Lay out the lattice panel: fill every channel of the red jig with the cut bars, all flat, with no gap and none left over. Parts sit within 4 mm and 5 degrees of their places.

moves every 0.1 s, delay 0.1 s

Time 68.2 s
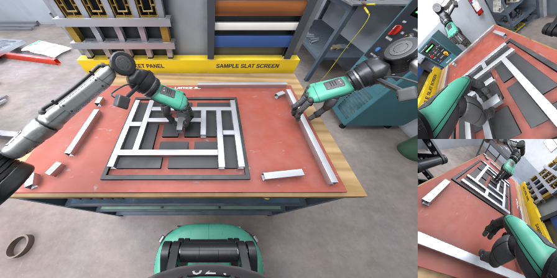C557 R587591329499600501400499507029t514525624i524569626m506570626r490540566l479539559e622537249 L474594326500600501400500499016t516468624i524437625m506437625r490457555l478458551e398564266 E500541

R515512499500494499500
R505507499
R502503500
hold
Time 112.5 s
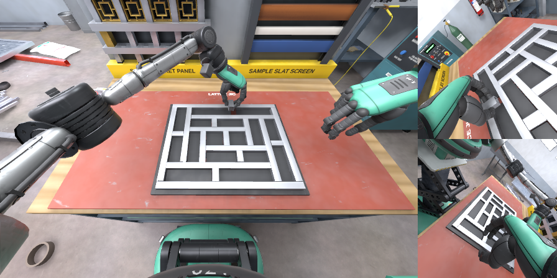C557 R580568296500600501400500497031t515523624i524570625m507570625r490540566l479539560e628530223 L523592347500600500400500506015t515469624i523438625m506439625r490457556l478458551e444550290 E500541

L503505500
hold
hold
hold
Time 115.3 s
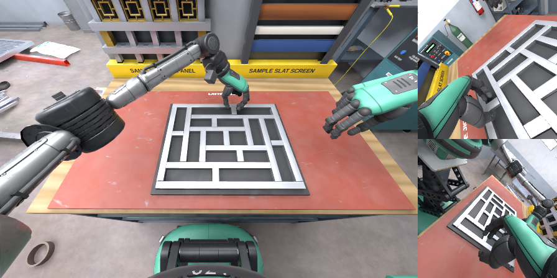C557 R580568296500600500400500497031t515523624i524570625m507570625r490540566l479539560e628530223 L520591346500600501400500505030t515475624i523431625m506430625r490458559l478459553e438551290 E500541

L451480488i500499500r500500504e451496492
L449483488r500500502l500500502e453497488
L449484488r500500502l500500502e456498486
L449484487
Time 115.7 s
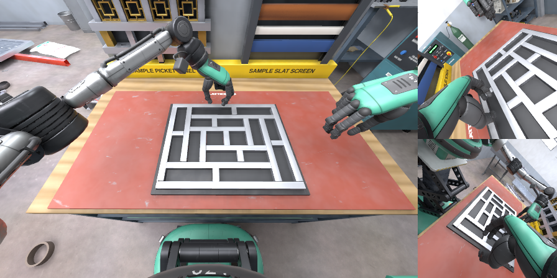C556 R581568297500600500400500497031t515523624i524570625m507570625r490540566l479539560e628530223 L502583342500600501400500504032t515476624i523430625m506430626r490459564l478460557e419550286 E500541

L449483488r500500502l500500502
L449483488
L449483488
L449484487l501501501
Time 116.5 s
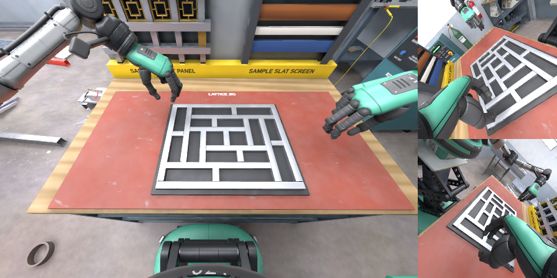C556 R581568297500600501400500497031t515523624i524570625m507570625r490540566l479539560e628530223 L461570332500600501400500505032t515477624i523430625m506430626r490460566l479461560e392546269 E500541

L470494493
L480497495
L490498498
L497499499
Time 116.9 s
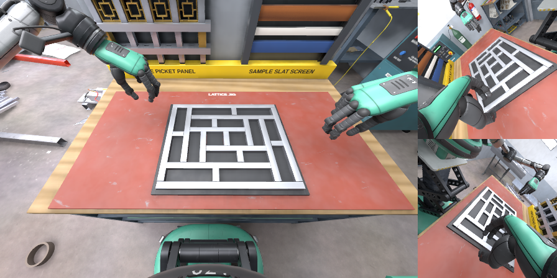C556 R581568297500600500400500497031t515523624i524570625m507570625r490540566l479539560e628530223 L450568329500600501400500505032t515477624i523430625m506430626r490460566l479461560e388545264 E500541

hold
hold
L500500500
hold
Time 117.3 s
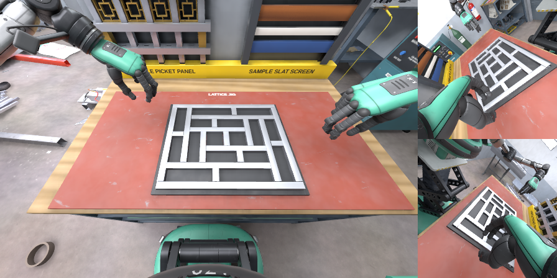C556 R580568297500600500400500497031t515523624i524570625m507570625r490540566l479539560e628530223 L450568329500600501400500505032t515477624i523430625m506430626r490460566l479461560e388545264 E500541

hold
hold
hold
hold
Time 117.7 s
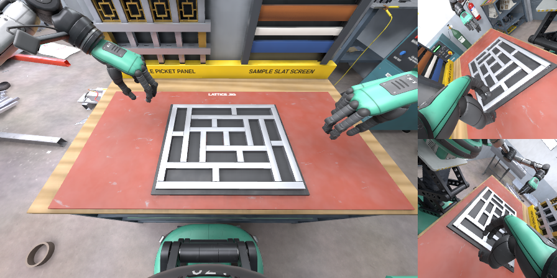C556 R581568297500600500400500497031t515523624i524570625m507570625r490540566l479539560e628530223 L450568329500600501400500505032t515477624i523430625m506430626r490460566l479461560e388545264 E500541

done
